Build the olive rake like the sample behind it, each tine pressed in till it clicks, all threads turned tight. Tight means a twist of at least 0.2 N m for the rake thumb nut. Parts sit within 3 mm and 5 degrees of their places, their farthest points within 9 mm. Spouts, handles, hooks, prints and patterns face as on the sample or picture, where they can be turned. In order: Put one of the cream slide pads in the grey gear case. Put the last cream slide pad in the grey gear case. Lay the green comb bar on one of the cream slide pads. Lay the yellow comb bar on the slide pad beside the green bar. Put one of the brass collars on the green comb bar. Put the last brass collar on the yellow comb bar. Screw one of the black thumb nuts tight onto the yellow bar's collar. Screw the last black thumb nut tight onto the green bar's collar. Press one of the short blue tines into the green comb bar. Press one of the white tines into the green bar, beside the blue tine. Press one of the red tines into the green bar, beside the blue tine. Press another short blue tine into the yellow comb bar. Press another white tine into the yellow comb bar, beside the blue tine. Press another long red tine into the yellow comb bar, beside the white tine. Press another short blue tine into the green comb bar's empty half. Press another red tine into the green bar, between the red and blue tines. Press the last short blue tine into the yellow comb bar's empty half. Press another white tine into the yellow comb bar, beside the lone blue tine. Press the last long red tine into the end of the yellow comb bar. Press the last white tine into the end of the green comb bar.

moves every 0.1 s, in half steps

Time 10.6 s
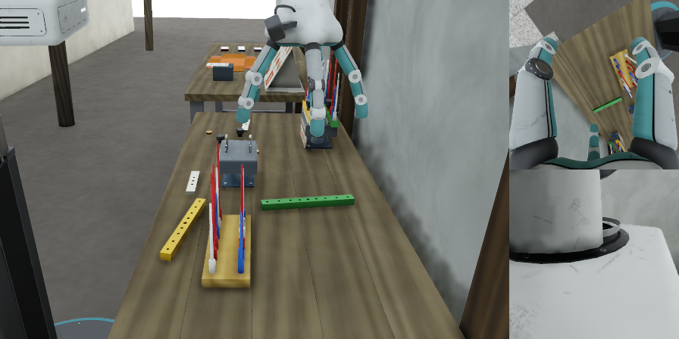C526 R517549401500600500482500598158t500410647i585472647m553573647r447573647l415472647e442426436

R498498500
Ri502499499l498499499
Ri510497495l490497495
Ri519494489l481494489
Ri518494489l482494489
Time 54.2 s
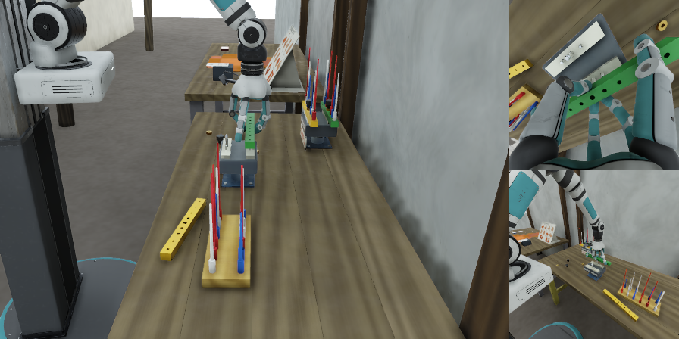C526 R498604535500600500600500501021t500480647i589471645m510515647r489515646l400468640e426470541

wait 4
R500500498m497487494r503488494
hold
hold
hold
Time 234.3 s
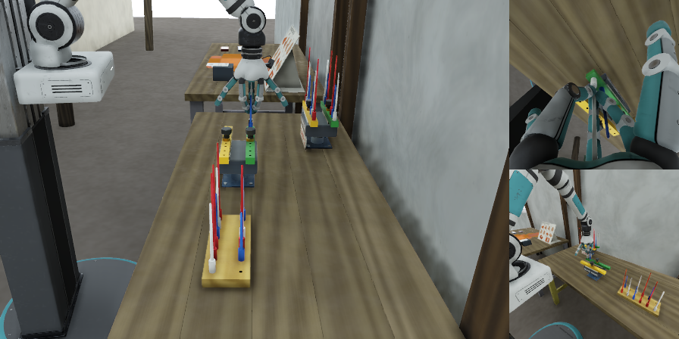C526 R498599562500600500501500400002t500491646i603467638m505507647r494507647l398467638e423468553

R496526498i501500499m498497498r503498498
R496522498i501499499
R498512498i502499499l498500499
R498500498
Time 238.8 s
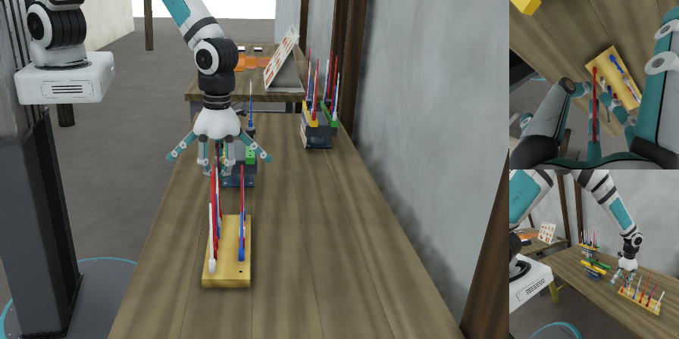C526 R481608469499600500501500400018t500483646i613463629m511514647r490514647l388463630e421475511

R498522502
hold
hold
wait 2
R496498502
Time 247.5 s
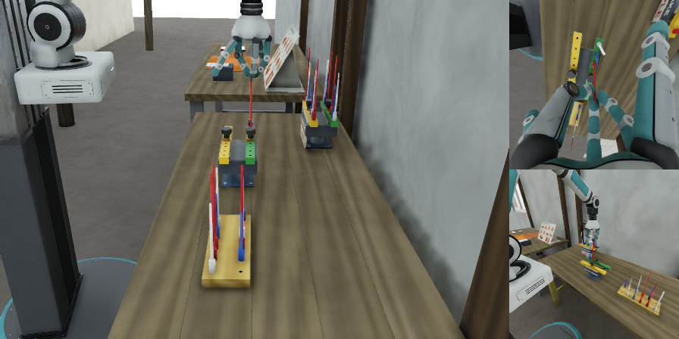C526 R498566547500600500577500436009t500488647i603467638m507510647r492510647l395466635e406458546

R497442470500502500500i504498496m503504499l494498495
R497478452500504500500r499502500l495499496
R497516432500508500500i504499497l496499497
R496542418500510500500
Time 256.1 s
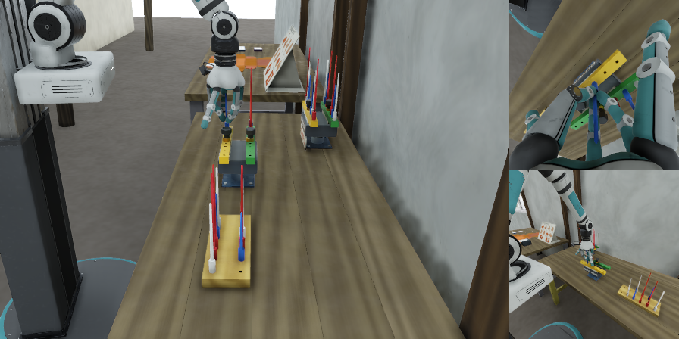C526 R480601547500600500599500483002t500492647i604467637m506508647r494508648l394466635e414461546

hold
Rm497497497
hold
hold
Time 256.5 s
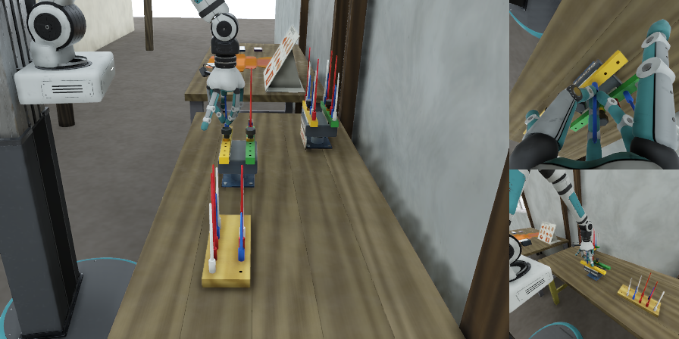C526 R480602547500600500599500483002t500492647i604467637m506508647r494508648l394466635e414462546

hold
R502508498t500503498m497498499r504495497
R502518498
R502520498t500503499l499499499
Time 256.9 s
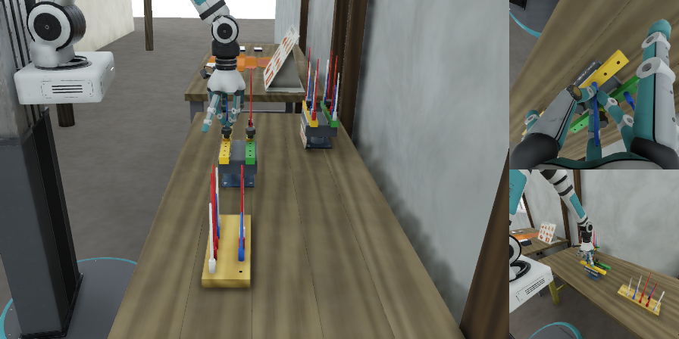C526 R481604547500600500599500483002t500492646i604467637m506508647r494508648l394466635e416463546

R498520498500498500500
R496524498i504498497m498498499r504496498l498499498
R494528499t500503498r503497498
hold
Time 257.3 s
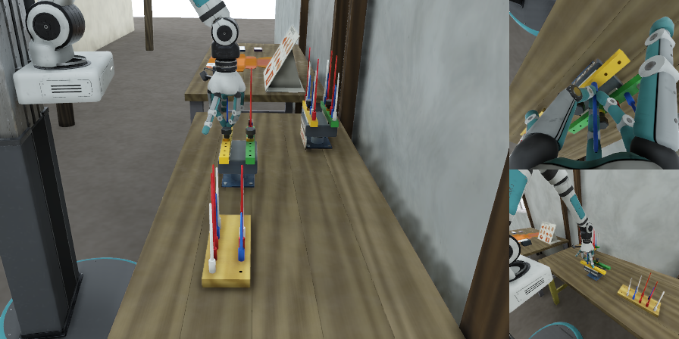C526 R481605547501600500599499484001t500492647i605466636m506508647r495506647l394465635e417463546

hold
Ri501500499
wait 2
R496512500i499501501
R496500500
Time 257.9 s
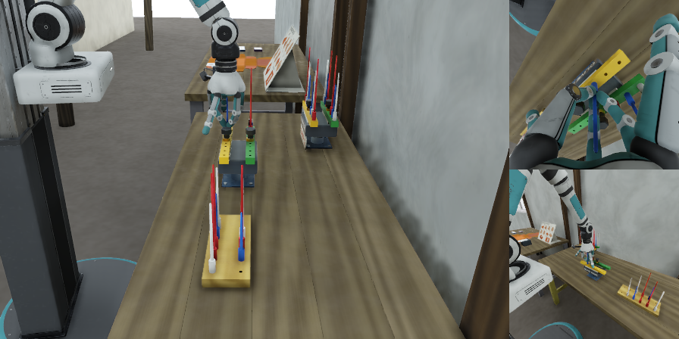C526 R481605547501600500599499484002t500492647i608465634m506508647r495507647l395465636e416463546

R498488500
R498480498i499500501
R498480498
Ri500499500r504496497
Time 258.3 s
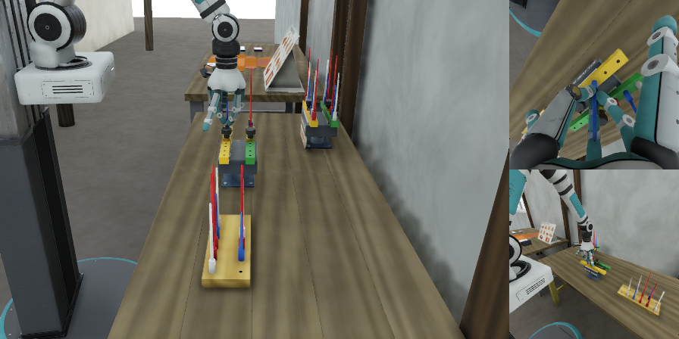C526 R481602547500600500599500484003t500491647i607466635m506508647r494507648l395465636e414462546

Ri502499498
hold
Rt500503499i501500499m499498499r502497498
Rt500501500i501500499m500499500r501499500l499500499
R498490500t500499500i501500499m500501500r500501500l499500500
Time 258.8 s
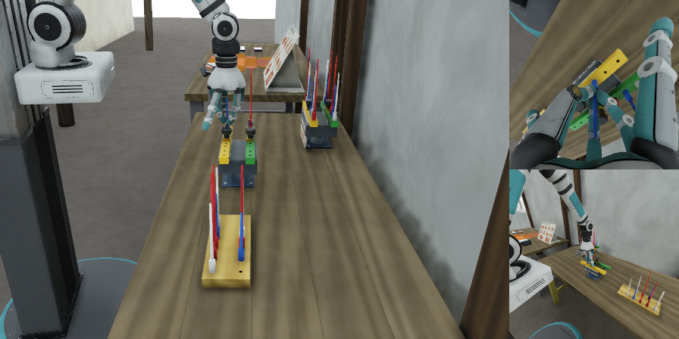C526 R481602547500600500599500484004t500491648i605466636m506509648r494508648l395466636e414462546

R498476500m500501500r500501500
R498458498t500499499i502499498r500501499
R498432498t500499500m501501500r499501500l500499500
R498408496t500497500m502503500r498502500l499500500
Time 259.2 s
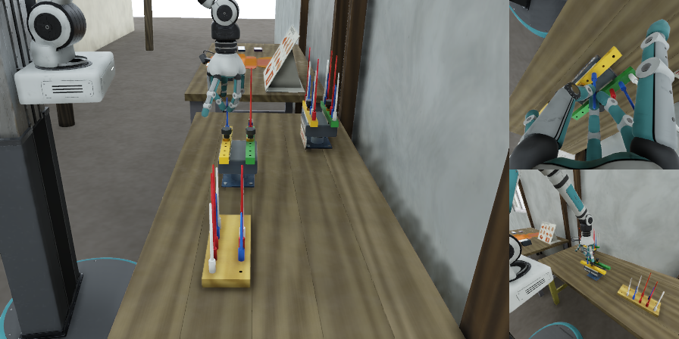C526 R481590547500600500599500484006t500490647i603466638m507510648r493509648l394465635e408458546

R497396488t500494500i505499496m504505499r496505499l496499497
R498398476t500494500i507498494l495499496
R499416454i507498494
R499440430t500498500i507498494m501501500l496499496
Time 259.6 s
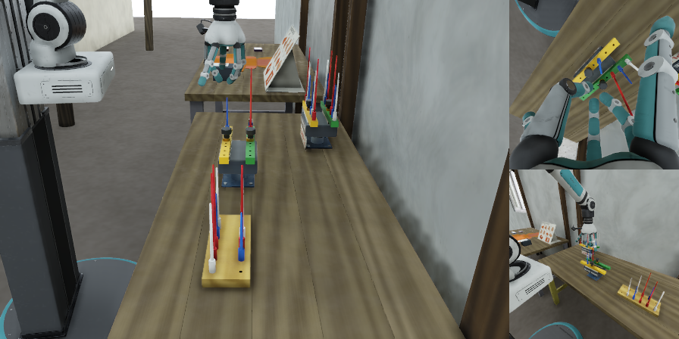C526 R481570539500600500599500484018t500483647i607465635m510514647r490514647l390464632e395454545

R499472410i507498494l497499497
R500498398i504499497l497499497
R499518392i503499497
R499526392l496499496
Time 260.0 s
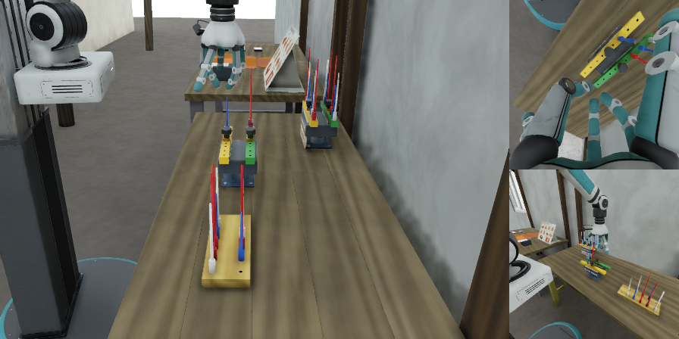C526 R481569520500600501599500484019t500483647i612464630m510514647r490514647l390464632e396454540

R498530394
R498530394
R498530396
R498530396
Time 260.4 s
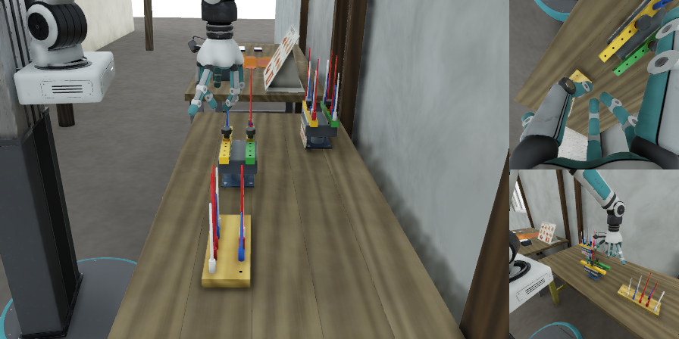C526 R481577494500600501599500484019t500483647i613464629m510514647r490514647l389464631e403458531

R498530396
R498530396
R498536398
R497542404
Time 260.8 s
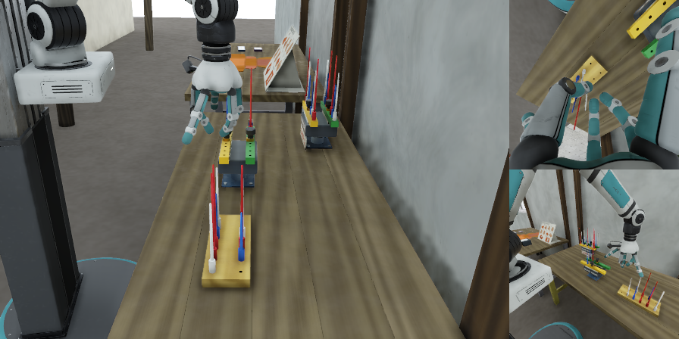C526 R481585471500600501599500484019t500483647i613464629m510514647r490514647l389464631e410464520

R498552418
R498564438
R499580466
R499594490
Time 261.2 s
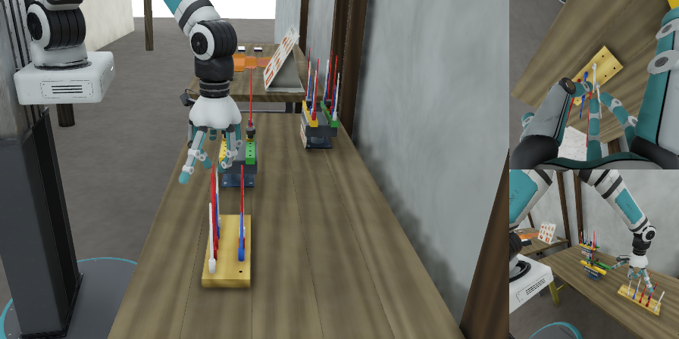C526 R481601459500600501599500484019t500483647i613464629m510514647r490514647l389464631e417473509

R498600502
R498596504
R498576502
R496550502
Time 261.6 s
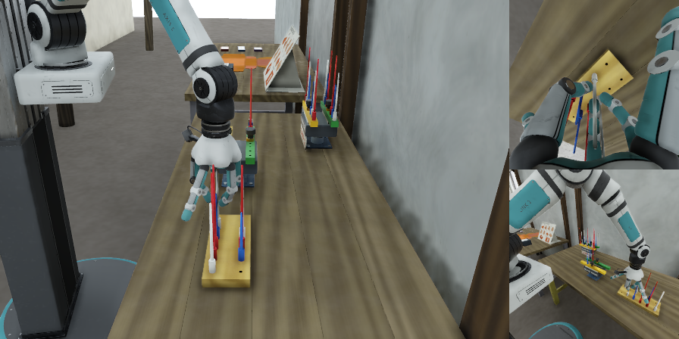C526 R481619459500600501599500484019t500483647i613464629m510514647r490514647l389464631e425483503

R496524502
hold
hold
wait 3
R498496502
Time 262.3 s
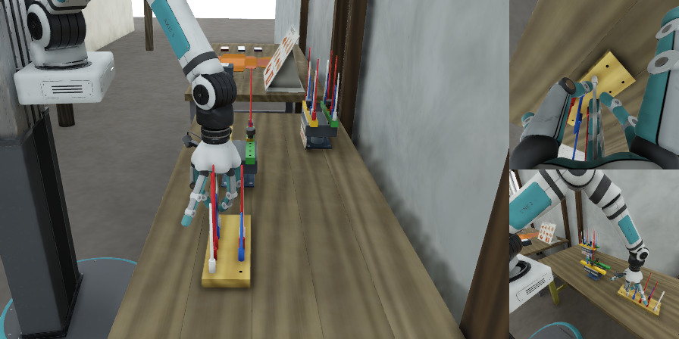C526 R481622460500600500599500484019t500483647i613464629m510514647r490514647l389464631e426485502

hold
R496498502
hold
hold
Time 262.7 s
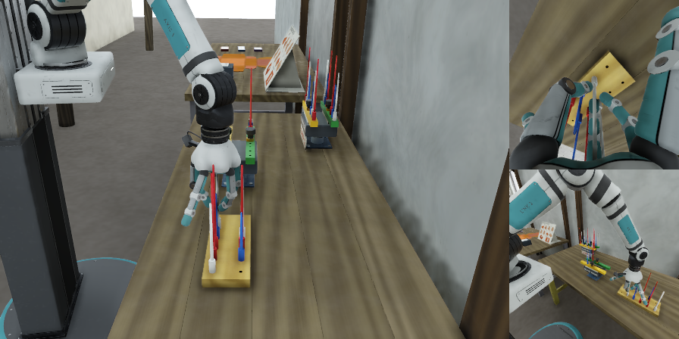C526 R481622460500600500599500484019t500483647i613464629m510514647r490514647l389464631e426485503

R498502502t500503500m499499500r501498500l498499498
R500508502t500506500m497496500r503496500
R500506500r503496500
Rt500506500m497496500r504495500
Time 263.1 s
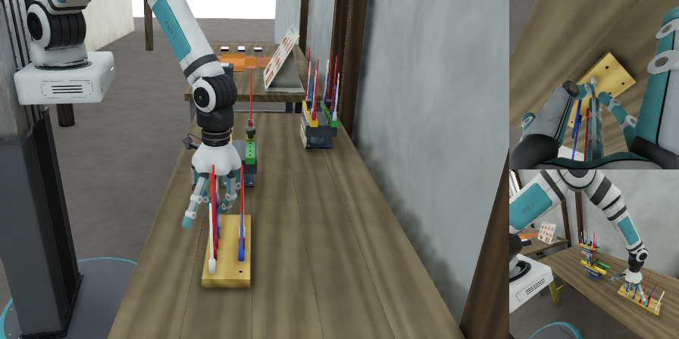C526 R481623460500600500599500484011t500488647i613464629m508512647r491511647l389464631e426486502

Rt500506500m497496500r504495500
Rt500506500m497496500r504495500
Rt500501499m496495499r505493501
Rm495494501r502499498
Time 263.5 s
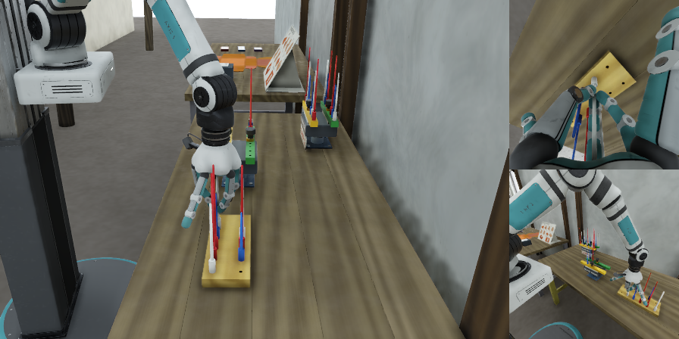C526 R481623460500600500599500484003t500492648i613464629m507508648r494508649l389464631e426485502

Rt500506497i499500501m497496500r504495496
R496496502t500509497i496501504m498498497r504495495l501500501
R496488502t500508497i495502505r503495496l502501502
R498472500m498497496l503501503
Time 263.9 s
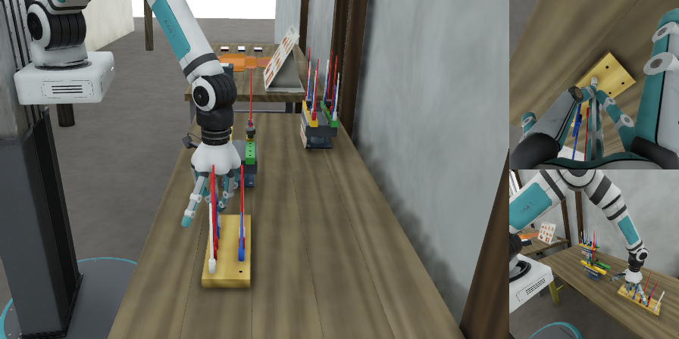C526 R481622460500600500599500484002t500492648i610464632m506508648r494508649l390464632e426485502

R498456504i497501503
R498442524
R499432546
R499428568m497495497l502500501
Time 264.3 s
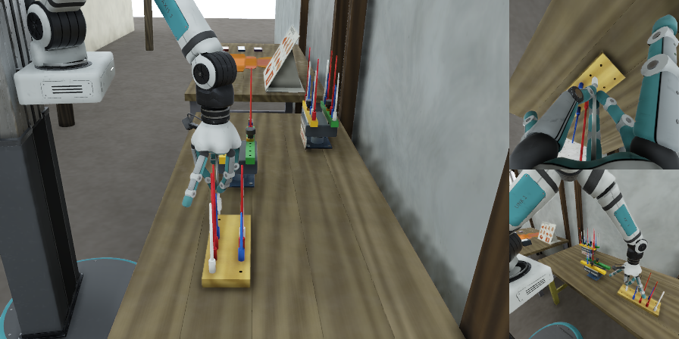C526 R481613463500600500599500484002t500493648i607465634m506508648r494508648l392465634e421477508

R500432582
R499436591i499500500l502501501
R497436591l504502503
R499438591t500505498i498500501
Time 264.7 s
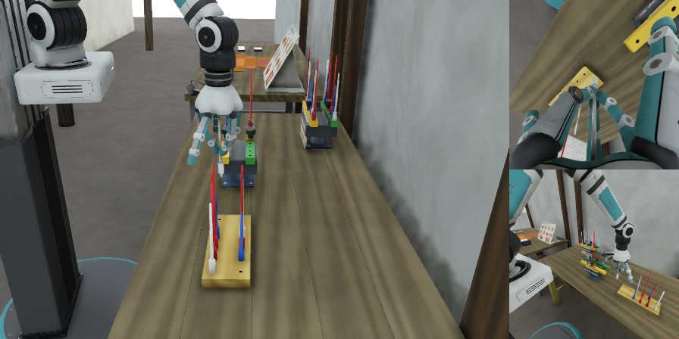C526 R481598481500600500599500484002t500493648i606466635m506508648r494508648l395466635e414466521

R499438593i496501503
R499438593
R499438591
R499440591
